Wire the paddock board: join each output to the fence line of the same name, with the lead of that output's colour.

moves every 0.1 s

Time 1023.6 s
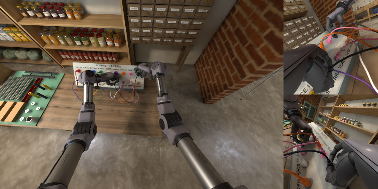C563 R491648371458590508433463565003t515534608i522557609m505546563r488543555l472540550e532618274 L446660359534594504428529437000t511465608i522444611m505455562r488457555l472460550e425629266 E500563

R501501501t501505498i500495497 Lt506485493i499514490m500501503r500501503l500501502
Rt500499500i500500501 L500501502t505497498i500503496m500501506r500501505l501503505
R500500500i500501500 L500500501t504505501i501494499m500501509r500503508l500501506
R500498497t500499500i500501500 L500498499500502498500t504506501i501493499m500499508r500501506l500501507
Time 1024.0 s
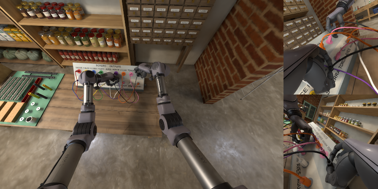C563 R491648371458590508433463565005t515532608i522558609m505546563r488543555l472540550e532618273 L446660359534594504428529437004t514467608i522440609m505456570r489459562l473462556e425629265 E500563

R499494494499501499500t500499500i500501500 L500494497500504496500t503506501i501494500m500500508r500501505
R499491491499502499500t500497500i500503500 L499491495500506495500t501503500m500500507r500501503
R499491490499502499500t500497500 L497491495501506495500t500501500i500500501m500501504
R499495493499501499500i500503500m500500501r500499501l500500501 L498494497501504497500t499499500i500501500m500501500
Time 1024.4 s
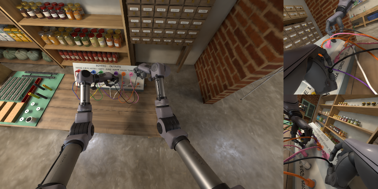C563 R491645367459591508435465567009t515529608i522561609m505546563r488543555l472540550e530621269 L446657357540592503426534443010t516471608i522436610m505456577r489460566l473462560e422628265 E500563

Rt501500500i500502500m500499505r500499505l500499504 Li500501500r500500501
Rm500500506r500497506l500499505 Lm500500498
Rt500501500m500500506r500498507l500499504
R500500500m500499505r500499505l500499504
